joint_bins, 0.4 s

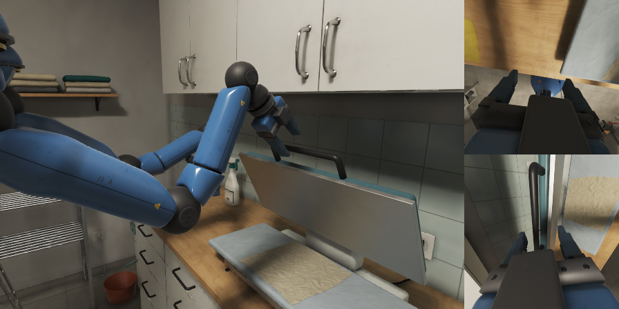R joints -5 50 104 -4 -109 82, 711 -175 479, 71 0 -70, -69 -18 -70, 64. L joints 0 50 66 0 -115 0, 684 216 242, 0 0 -100, 0 -100 0, 94. Torso joints 818. Camera 165 -710 597, 55 81 -20, 83 -56 0

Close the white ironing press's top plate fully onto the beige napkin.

128 132 117 127 137 159 174 128 128 128 128 128 128 255 128
